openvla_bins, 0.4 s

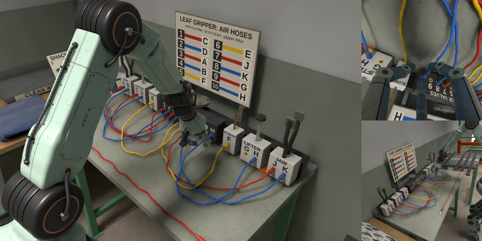R 72 72 1073, 32 61 73, -62 -45 64, 30, tips 0 -23 146, 20 11 147, -20 12 147. Base. Camera 752, 0 -84 -54

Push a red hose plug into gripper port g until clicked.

118 173 55 130 172 191 53 128 128 128 128 128 128 128 128 128 128 128 128
